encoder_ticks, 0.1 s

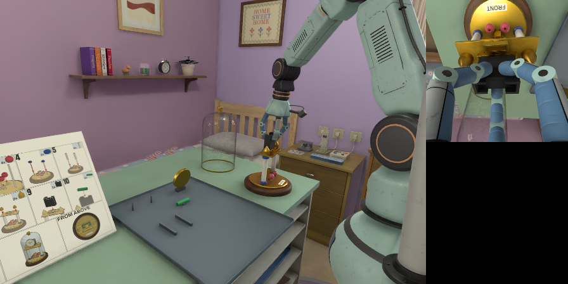R joints 23 15 113 6 42 -95, 424 -172 1051, 11 -1 -99, 38 93 3, 21, tips 0 -16 144, 13 4 143, -23 13 148. Torso joints 316. Base. Camera -68 681 1298, 66 -70 -27, -72 -69 3
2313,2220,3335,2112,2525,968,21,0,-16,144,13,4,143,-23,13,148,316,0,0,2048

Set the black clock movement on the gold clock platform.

2313,2220,3335,2112,2525,969,26,0,-19,144,16,6,143,-25,15,147,316,0,0,2048
